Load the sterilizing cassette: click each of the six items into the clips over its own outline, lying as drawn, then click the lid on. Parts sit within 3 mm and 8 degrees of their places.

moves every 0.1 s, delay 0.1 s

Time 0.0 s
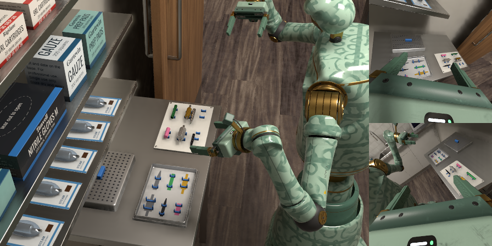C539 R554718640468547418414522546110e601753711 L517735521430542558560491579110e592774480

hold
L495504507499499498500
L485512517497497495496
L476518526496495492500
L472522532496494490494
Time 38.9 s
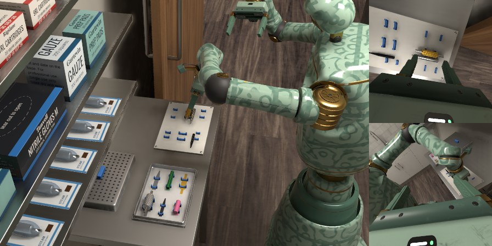C539 R553718640468547418414522546110e601753711 L511783625473596504517501599062e529715552

hold
L500500499
hold
hold
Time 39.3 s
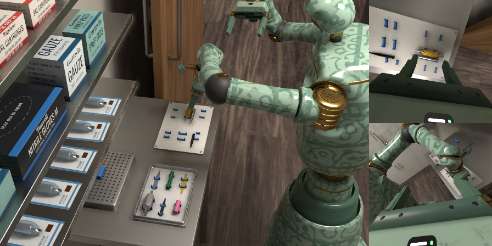C539 R554718641468547418414522546110e601753711 L511783625473596504517501599062e529715552

hold
L498508498501501499500
L495517497501503498500
L495519498
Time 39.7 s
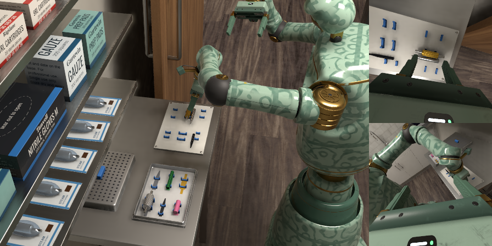C539 R554718641468547418414522546110e601753711 L510785624474597505518500598062e529716551

L496518500
L497514501
L498510500
L499506499
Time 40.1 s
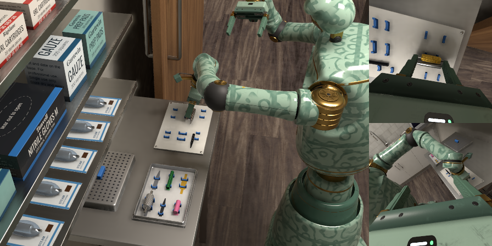C539 R554718641468547418414522546110e601753711 L508793624475597505520500598062e529721551

hold
hold
L500500500500500500460
L500500500500500500460
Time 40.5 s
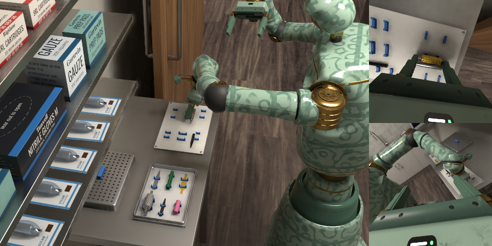C539 R554718641468547418414522546110e601753711 L508794624475597505520500598062e529722551

L501500500500500499460
L501500500501500500490
L501500500501500500490
L500500500500500500490
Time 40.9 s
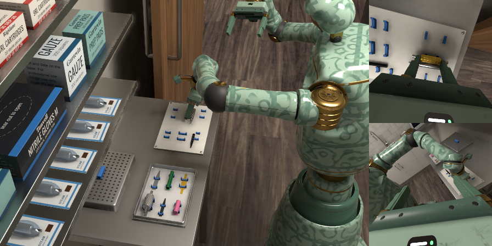C539 R554718640468547418414522546110e601753711 L508793624475597506520499598049e529722551

hold
hold
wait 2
L500487497
L500475491
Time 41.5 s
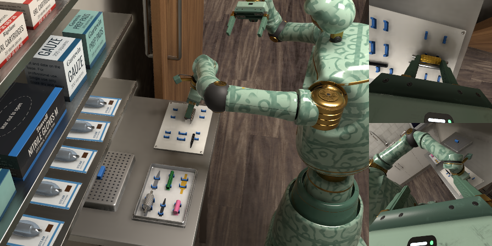C539 R554718640468547418414522546110e601753711 L508793624475597505519499598049e529722551

L501477475501500501500
L502487458501500503500
L501493449501500503500
L501495447501500503500
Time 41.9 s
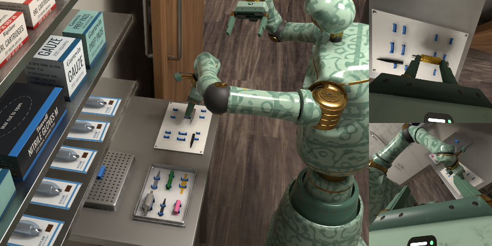C539 R554718641468547418414522546110e601753711 L508785614473596507520499598049e528716539

L501496449501499503500
L501496448501499503500
L501497447500500503500
L501498446500500503500
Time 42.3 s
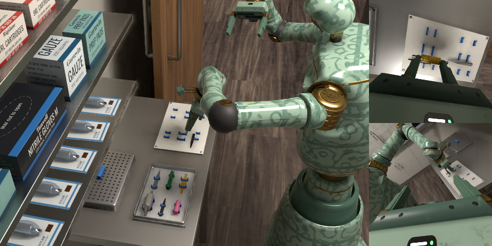C539 R554718641468547418414522546110e601753711 L508783591468594509519497598049e531715515

L501499447500499503500
L501500447500499503500
L501501447500500503500
L501501447500500504500
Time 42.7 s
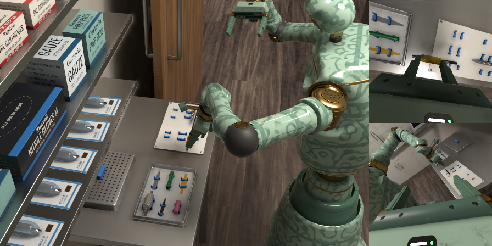C539 R554718641468547418414522546110e601753711 L508783568463592510519497598049e542716493

L501502447499499504500
L501502449499499503500
L501502455500499503500
L501501464
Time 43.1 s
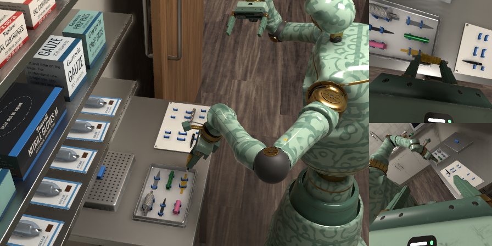C539 R554718640469547418414522546110e601753711 L508784544458590510519498598049e561721474

L501500479499500501500
hold
hold
hold
